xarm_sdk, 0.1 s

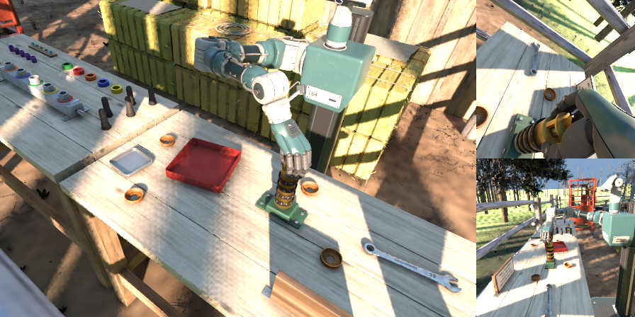R 518 96 180, 1 -1 -100, 29 96 0, 40, tips 16 20 124, 21 74 125, 4 75 125, -12 69 122, -28 70 109. Base. Camera 1125 300 731, -65 -40 -65, -56 83 5
arm.set_servo_cartesian([517.5, 96.5, 180.5, -179.8, 0.4, 163.0])
arm.set_gripper_position(353)
arm.move_thumb(15.6, 19.9, 124.2)
arm.move_index(20.7, 74.5, 125.2)
arm.move_middle(3.5, 75.2, 125.4)
arm.move_ring(-12.3, 68.6, 121.7)
arm.move_little(-27.8, 70.5, 109.2)
base.move(0.0, 0.0, 0.0)

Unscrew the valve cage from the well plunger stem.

arm.set_servo_cartesian([518.7, 95.8, 180.2, -179.8, 0.4, 189.1])
arm.set_gripper_position(224)
arm.move_thumb(14.2, 36.0, 121.1)
arm.move_index(20.3, 64.8, 123.4)
arm.move_middle(4.0, 67.7, 123.5)
arm.move_ring(-12.4, 69.2, 121.7)
arm.move_little(-27.6, 71.0, 109.1)
